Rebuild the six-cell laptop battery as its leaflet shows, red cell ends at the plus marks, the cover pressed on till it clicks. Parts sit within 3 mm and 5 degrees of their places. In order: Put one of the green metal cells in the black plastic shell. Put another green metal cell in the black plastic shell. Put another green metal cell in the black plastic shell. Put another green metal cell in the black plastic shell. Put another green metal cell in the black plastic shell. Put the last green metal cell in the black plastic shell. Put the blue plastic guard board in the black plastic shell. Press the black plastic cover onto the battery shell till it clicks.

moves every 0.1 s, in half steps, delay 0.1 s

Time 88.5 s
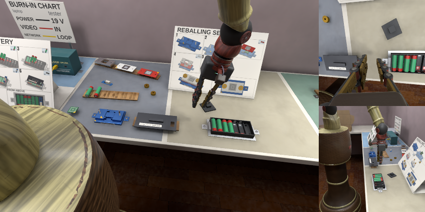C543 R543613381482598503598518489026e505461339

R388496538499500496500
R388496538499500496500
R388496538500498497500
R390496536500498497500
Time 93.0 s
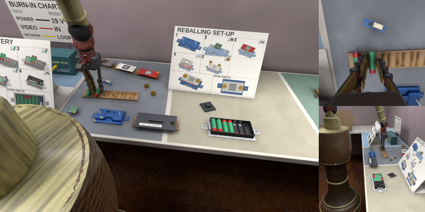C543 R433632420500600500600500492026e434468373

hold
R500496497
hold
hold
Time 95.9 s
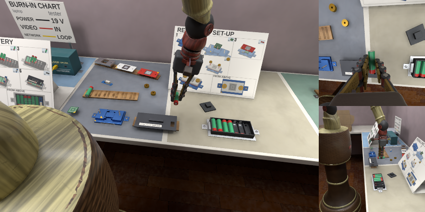C543 R527613387485599502598515489017e493457344

R606496462
R604498463500500503500
R604496463500500503500
R604496463500500503500
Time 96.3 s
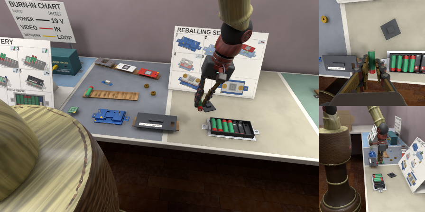C543 R550613379482598502598518489017e506463339

R604496463501502502500
R604500463500502503500
R600510464500500503500
R593522468500500503500
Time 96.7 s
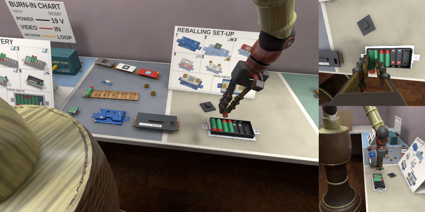C543 R569614373479598502597521488017e518471333

R568538475501502502500
R541546484501502502500
R516542492
R503528497500500500500
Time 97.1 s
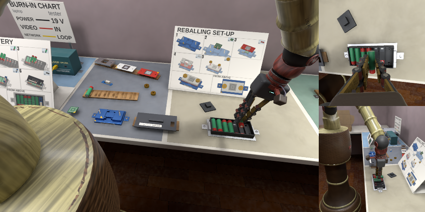C543 R585623367476597503596524487017e528485330

R497512500
hold
hold
hold
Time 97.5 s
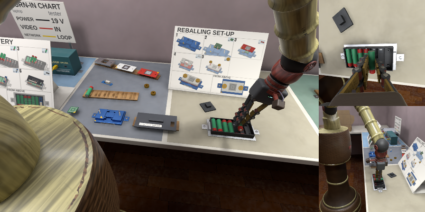C543 R586626367476597503596524487017e530489330

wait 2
R494494499
R493494501
Re511506507
hold
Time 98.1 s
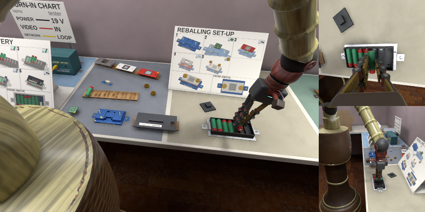C543 R585626367476597503596524487017e529489330

hold
R499504498503498500500
R499514498504498499500
R497520500
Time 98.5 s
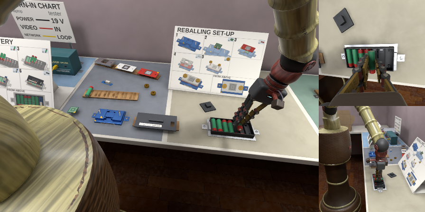C543 R585626367476597503596524488017e530489330

R497518500
R497514500502500499500
R497510500
hold
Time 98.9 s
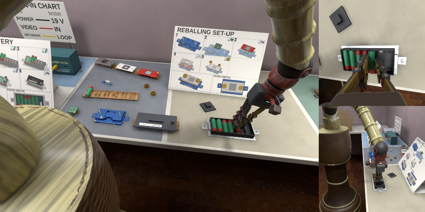C543 R585631367476597504596524489017e531492330

hold
hold
R497498497500500500512
hold
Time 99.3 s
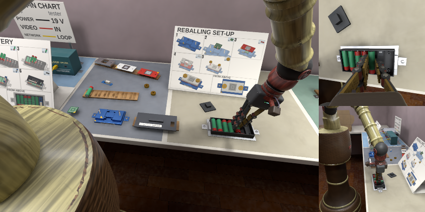C543 R585631367476597505596524489017e531493330

hold
hold
hold
hold
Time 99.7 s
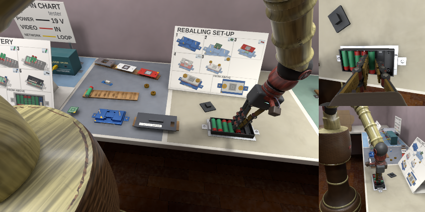C543 R585632367476597505596524489018e531493330

hold
R494498499
hold
hold
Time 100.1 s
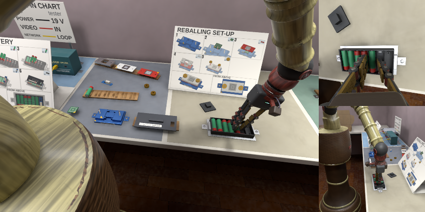C543 R586631367476597505596524489029e531493330

hold
R496478498500500500497
R493454501
R478422508500500497500
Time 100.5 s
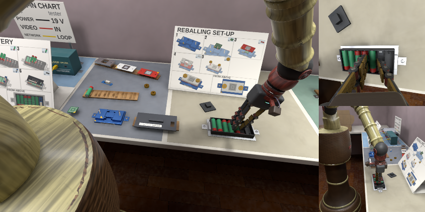C543 R585631367476597505596525489029e531492330

R452410514
R423426522499500496500
R402456532
R389482535499498498500
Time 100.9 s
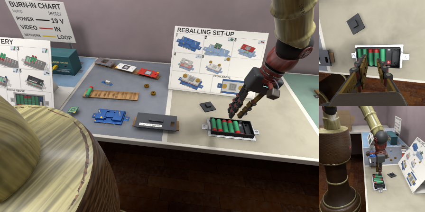C543 R577615370478598505597522489026e523475331

R390492536499498496500
R389496535
R386496534500500497500
R387496533500500497500
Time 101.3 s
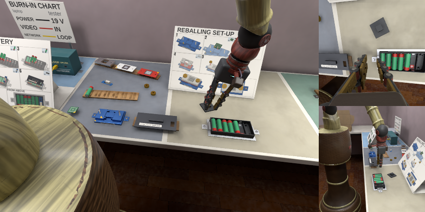C543 R554614378481598504598519489026e511465336

R387496533499500496500
R387496536
R387496536500498497500
R389496535500498497500
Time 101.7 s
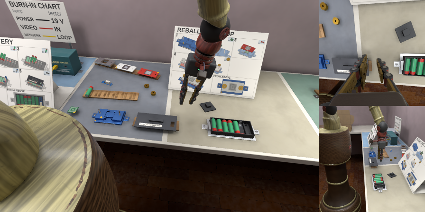C543 R531614385485599503598516489026e498458342

R387496533500498497500
R387496533500500497500
R387496536500500497500
R389498535500500497500
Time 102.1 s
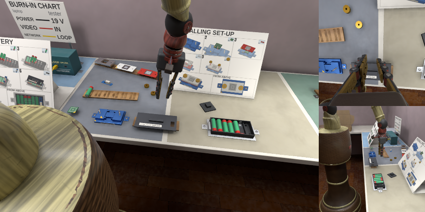C543 R508613393488599503599512490026e484454348

R389496535500498497500
R389496535500498497500
R390496536500500497500
R390498533499500498500
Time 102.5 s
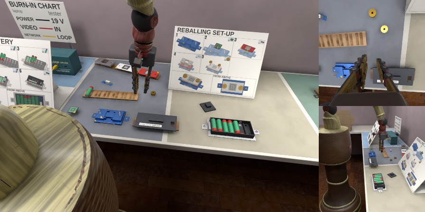C543 R485613401491600502599509491026e469451354

R390498533499500498500
R391496535500498497500
R391496535500498497500
R391496535500500497500
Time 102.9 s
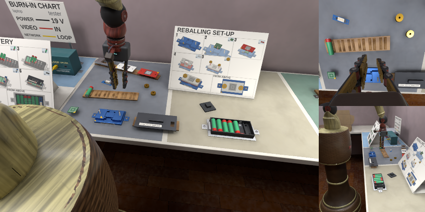C543 R464614407494600501599506491026e454451360

R391498535500500497500
R393502534
R399510531500500497500
R419522525500500497500
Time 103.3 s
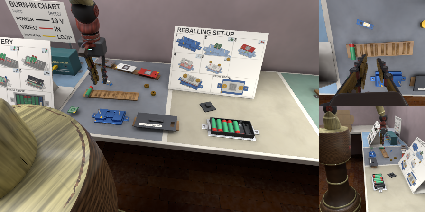C543 R438614416497600500600503491026e438453364

R443532516500498497500
R471534509
R490526503500500500500
R497514497
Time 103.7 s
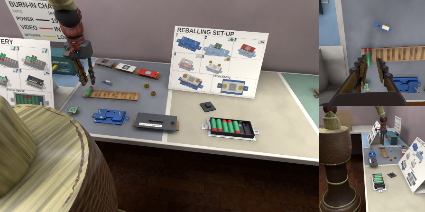C543 R425620421500600500600500492026e429459369

hold
R500496497
hold
hold
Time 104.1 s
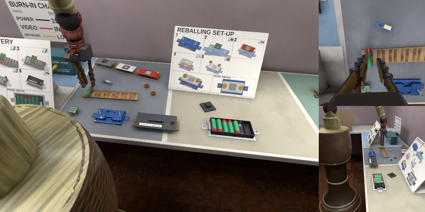C543 R425622420500600500600500492026e428461370

hold
R503496497
R506496498
hold
hold
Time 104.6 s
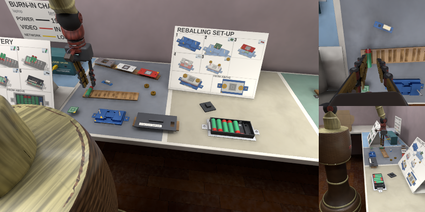C543 R425622421500600500600500492026e429461370

hold
R489528499
R478556502
R482560500
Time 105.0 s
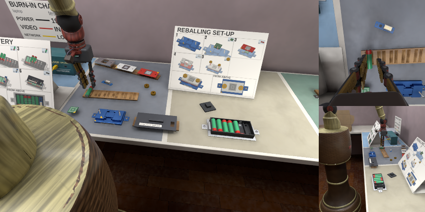C543 R424626421500600500600500492026e428462371

R494536502
R502514496
hold
hold
